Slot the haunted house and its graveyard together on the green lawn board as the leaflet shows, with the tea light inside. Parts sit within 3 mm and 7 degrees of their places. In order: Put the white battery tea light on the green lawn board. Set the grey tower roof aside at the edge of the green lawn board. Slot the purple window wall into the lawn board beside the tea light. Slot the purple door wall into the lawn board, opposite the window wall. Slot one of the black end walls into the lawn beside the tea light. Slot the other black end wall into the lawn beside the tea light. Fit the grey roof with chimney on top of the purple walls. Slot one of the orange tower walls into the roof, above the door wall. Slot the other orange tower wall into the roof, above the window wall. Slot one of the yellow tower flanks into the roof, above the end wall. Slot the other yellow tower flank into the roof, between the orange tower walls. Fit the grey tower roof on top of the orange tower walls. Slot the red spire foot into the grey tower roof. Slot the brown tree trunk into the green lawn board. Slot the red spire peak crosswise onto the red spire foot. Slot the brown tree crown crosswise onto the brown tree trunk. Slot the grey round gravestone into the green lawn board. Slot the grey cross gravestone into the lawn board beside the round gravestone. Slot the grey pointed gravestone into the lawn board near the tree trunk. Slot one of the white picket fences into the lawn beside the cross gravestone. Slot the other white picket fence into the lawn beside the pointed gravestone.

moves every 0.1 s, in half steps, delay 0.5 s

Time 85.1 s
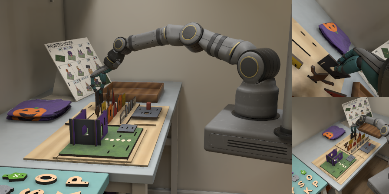C514 R451583617500600500401500516000t513533605i518546605m504546606e543526575

hold
hold
hold
hold
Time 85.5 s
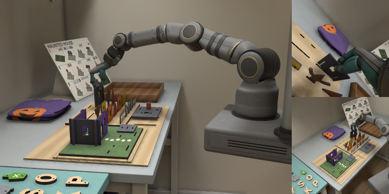C514 R451580617500600500401500516000t514533605i518546605m504545606e543525574

R500502500
hold
hold
R502498500
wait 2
R500482500
R501466496
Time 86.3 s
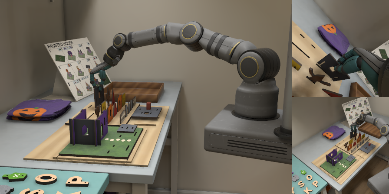C514 R451580617500600500401500516000t514533605i518546605m504545606e543525574

R501448484500496500500
R502440468500490500500
R505446452500476502500
R508458440500466502500
